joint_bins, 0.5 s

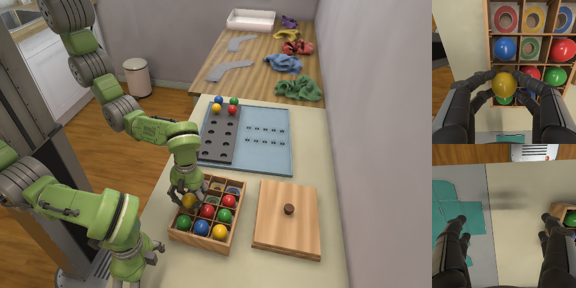R joints 14 -19 68 64 119 149 15, 459 -294 147, 0 0 -100, 0 100 0, 126, tips 18 -74 147, 18 74 147, -18 74 147, -18 -74 147. L joints -30 13 24 74 123 145 -31, 485 -33 101, -1 0 -100, 100 -6 -1, 26, tips 19 21 146, 18 -21 146, -18 -22 146, -18 22 146. Torso joints 809. Base. Camera 679 -494 784, -17 72 -67, 97 23 0

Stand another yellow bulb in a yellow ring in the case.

128 128 128 128 128 128 128 255 128 128 128 128 128 128 128 128 128 128 128 128 128 131 113 128 146 104 146 24 128 135 130 128 121 130 128 119 131 128 136 130 128 128 128 128
